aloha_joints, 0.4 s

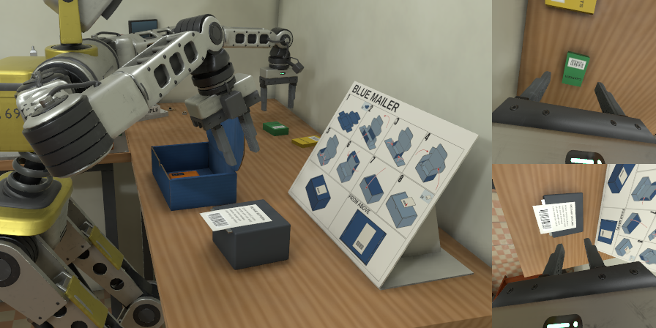R joints 108 73 -81 129 -83 92 -61, 373 -256 212, 34 9 -94, 82 46 34, 38. L joints 98 47 -113 28 -72 87 -88, 531 542 87, 0 0 -100, -93 -38 0, 85. Torso joints 310. Base. Camera 320 -1157 527, 6 93 -35, 100 -6 2
[1.711, 0.814, -1.977, 0.497, -1.260, 1.514, -1.530, 0.77, 1.880, 1.276, -1.408, 2.260, -1.451, 1.603, -1.057, 0.35, 0.310, 0.000, 0.000, 0.000]

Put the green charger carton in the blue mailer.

[1.597, 0.818, -1.955, 0.499, -1.241, 1.415, -1.542, 0.77, 1.880, 1.278, -1.408, 2.260, -1.451, 1.603, -1.058, 0.35, 0.310, 0.000, 0.000, 0.000]
